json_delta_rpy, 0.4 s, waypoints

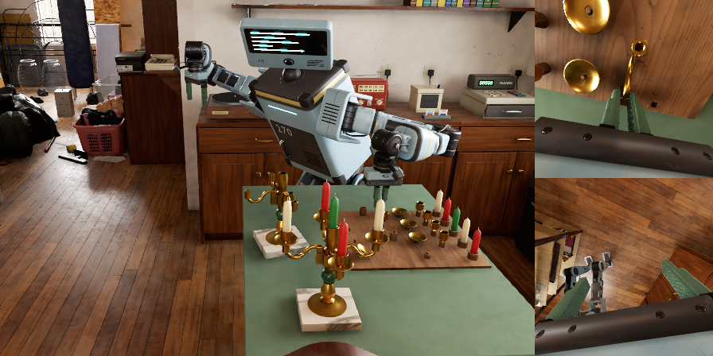R 320 -388 234, 0 0 -100, 0 -100 0, 110. L 203 524 48, 0 0 -100, 82 -58 0, 12. Base. Camera 1362 1376 702, -58 -72 -38, -78 63 1

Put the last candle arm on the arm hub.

{"left": {"position": {"x": 10.9, "y": -0.9, "z": 57.5}, "rotation": {"roll": 0.0, "pitch": 0.0, "yaw": 2.8}, "grip": 0.00}, "base": {"forward": -0.1, "left": 0.0, "turn_left": 0.0}}
